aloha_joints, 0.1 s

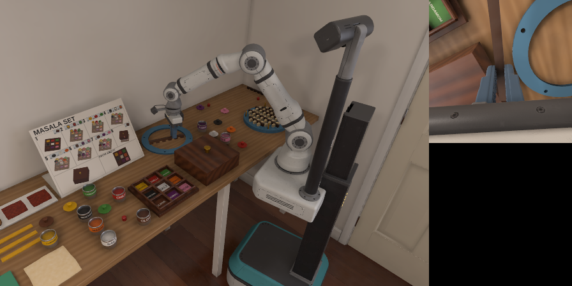R joints -24 31 94 1 54 -35, 579 230 996, 1 1 -100, 85 -52 0, 11. Torso joints 509. Base. Camera -234 1211 1859, 42 -70 -58, -84 -54 5
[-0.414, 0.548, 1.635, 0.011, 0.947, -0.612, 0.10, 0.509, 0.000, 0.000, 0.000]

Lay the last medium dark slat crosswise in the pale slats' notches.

[-0.330, 0.451, 1.801, 0.002, 0.888, -0.537, 0.00, 0.509, 0.000, 0.000, 0.001]
